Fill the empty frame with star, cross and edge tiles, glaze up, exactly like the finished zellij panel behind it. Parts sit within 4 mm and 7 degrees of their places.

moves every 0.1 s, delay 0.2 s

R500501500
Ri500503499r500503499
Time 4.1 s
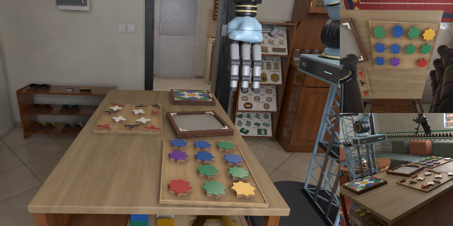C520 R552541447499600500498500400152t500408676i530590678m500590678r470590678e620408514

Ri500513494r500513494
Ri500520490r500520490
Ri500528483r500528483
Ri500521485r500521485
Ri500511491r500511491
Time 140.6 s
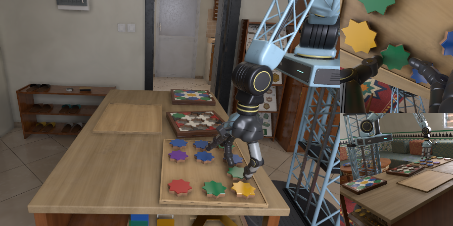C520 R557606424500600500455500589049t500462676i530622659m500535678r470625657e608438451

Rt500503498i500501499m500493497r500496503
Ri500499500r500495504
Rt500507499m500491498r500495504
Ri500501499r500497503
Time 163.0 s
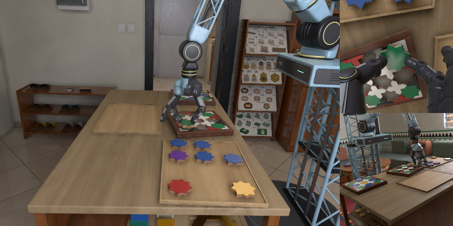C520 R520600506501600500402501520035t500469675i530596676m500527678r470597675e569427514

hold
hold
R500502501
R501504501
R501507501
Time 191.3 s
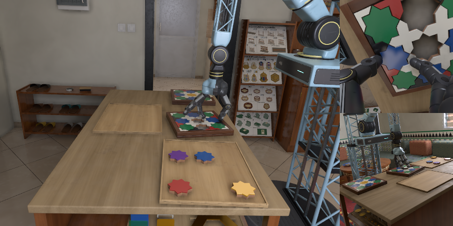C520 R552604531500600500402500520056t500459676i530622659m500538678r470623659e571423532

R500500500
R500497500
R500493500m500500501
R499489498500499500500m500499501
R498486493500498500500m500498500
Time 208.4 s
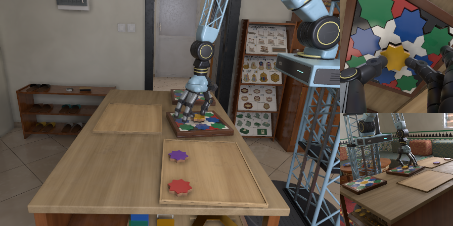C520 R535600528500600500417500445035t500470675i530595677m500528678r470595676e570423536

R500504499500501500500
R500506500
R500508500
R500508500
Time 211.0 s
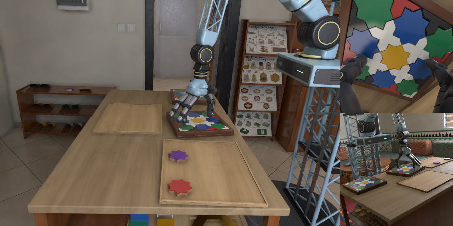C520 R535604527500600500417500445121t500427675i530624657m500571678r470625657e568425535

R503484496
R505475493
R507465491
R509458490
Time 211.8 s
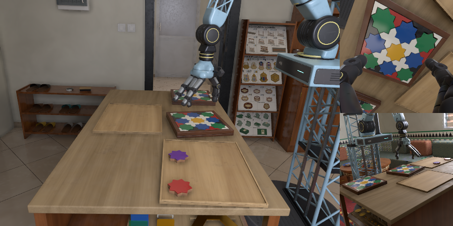C520 R539581523500600500417500445121t500427675i530624657m500571678r470625657e586409535

R506470492
R504480495
R502490498
hold
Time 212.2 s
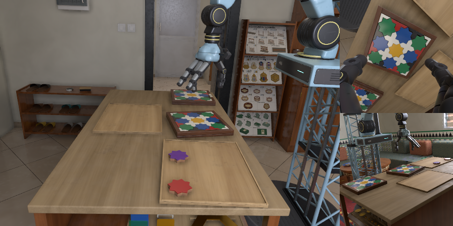C520 R542565519499600500417500445121t500427675i530624657m500571678r470625657e602399536

hold
hold
R500501500
hold
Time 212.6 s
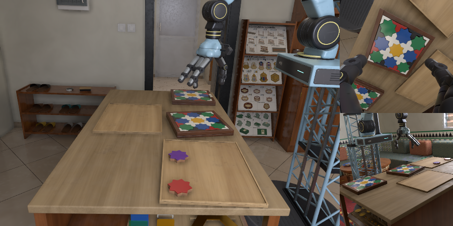C520 R543562518500600500417500445121t500427675i530624657m500571678r470625657e604398536

hold
hold
hold
hold
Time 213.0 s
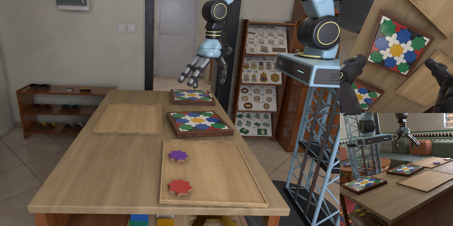C520 R543562518500600500417500445121t500427675i530624657m500571678r470625657e604398536

hold
hold
hold
hold
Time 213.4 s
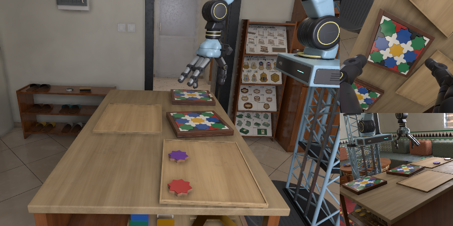C520 R543562518500600500417500445121t500427675i530624657m500571678r470625657e604398536

done
